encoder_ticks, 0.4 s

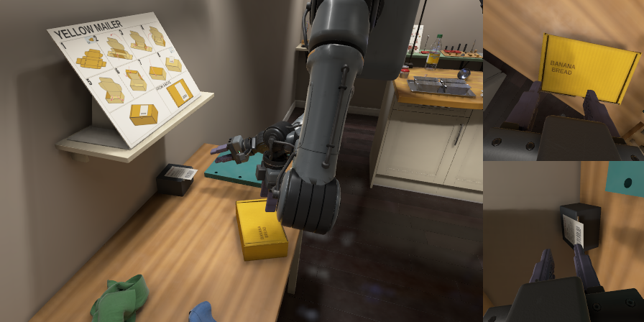R joints -1 20 -60 87 46 -15 107, 453 -84 978, 92 10 -38, -36 -14 -92, 31. L joints 0 41 -80 128 67 -90 42, 181 158 1006, 9 6 -99, 46 -89 -1, 62. Torso joints 764. Base. Camera 10 867 1569, 29 -81 -51, -94 -33 0
2031,2272,1369,3034,2569,1877,3270,31,2044,2510,1138,3503,2816,1020,2527,62,764,0,0,2048

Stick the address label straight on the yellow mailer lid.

2029,2275,1369,3036,2570,1877,3269,31,2044,2509,1136,3502,2815,1020,2529,62,764,35,42,2025
